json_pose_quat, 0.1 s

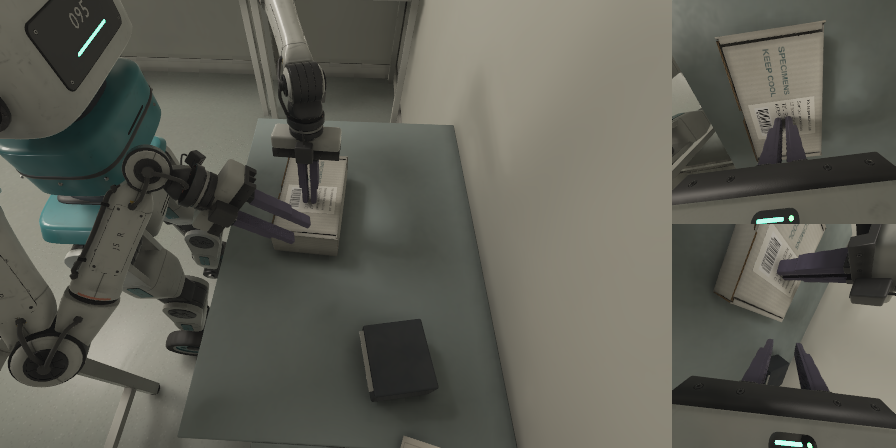R 454 -183 162, 77 2 -64, 62 24 75, 40. L 468 -52 90, -1 -17 -98, 100 -7 0, 7. Base. Camera 537 -519 703, -1 54 -84, 100 3 0
{"right": {"position": [0.454, -0.183, 0.162], "rotation": [0.326, 0.555, 0.716, 0.268], "gripper": 0.040}, "left": {"position": [0.468, -0.052, 0.090], "rotation": [0.061, 0.730, 0.678, -0.062], "gripper": 0.007}, "base": [0.000, 0.000, 0.000]}

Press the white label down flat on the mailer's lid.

{"right": {"position": [0.471, -0.213, 0.167], "rotation": [0.322, 0.544, 0.725, 0.273]}, "left": {"position": [0.468, -0.051, 0.087], "rotation": [0.060, 0.730, 0.678, -0.063], "gripper": 0.009}}
